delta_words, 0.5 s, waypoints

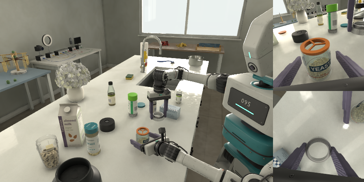R 123 601 963, 0 100 0, -97 0 -24, 75. L 19 649 815, -48 34 81, 86 0 51, 107. Base. Camera 686, -1 41 91, 100 1 0

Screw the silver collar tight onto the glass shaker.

R left 4 up 6 near 8 ccw 6 close 9 L right 0 tipaway 0 close 40 B500500500
